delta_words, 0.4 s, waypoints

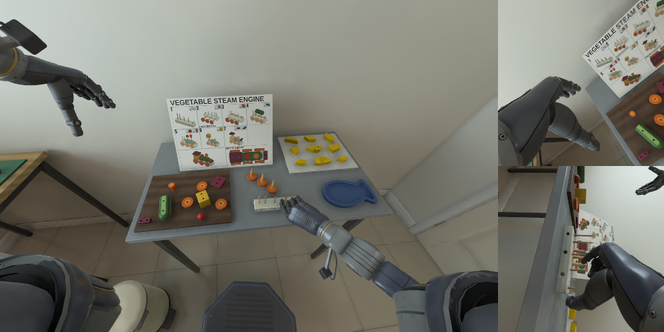R 158 529 280, 4 57 82, -95 -24 22, 48, tips 15 3 124, 15 90 126, 6 43 74, -10 41 66, -21 39 59. L -371 220 354, 0 100 0, -3 0 -100, 96, tips 15 12 123, 21 -106 124, 4 -106 125, -13 -107 122, -28 -104 102. Base. Camera 578, 0 75 66, 100 0 0

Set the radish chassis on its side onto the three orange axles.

R right 2 down 20 away 29 cw 1 close 9t500508500i500494500m500500499r500500500l500500499 L right 0 tipaway 0 B500500500
